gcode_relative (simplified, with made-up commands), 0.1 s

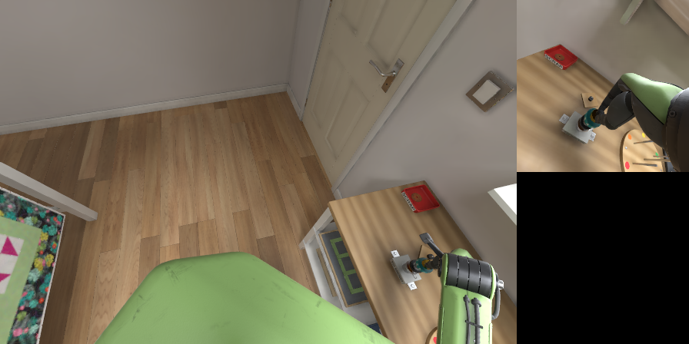R 430 -355 143, 1 0 -100, 73 -69 1, 2, tips 15 33 124, 16 56 125, 7 45 63, -11 44 55. Base. Camera 107 35 789, 44 26 -86, 51 -86 0

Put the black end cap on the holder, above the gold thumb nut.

G91 G1 X0.0 Y0.0 Z0.0 A0.0 B0.0 C0.0 S0.0
M100 (thumb) -0.1 -8.8 3.2
M100 (index) -1.1 8.8 3.9
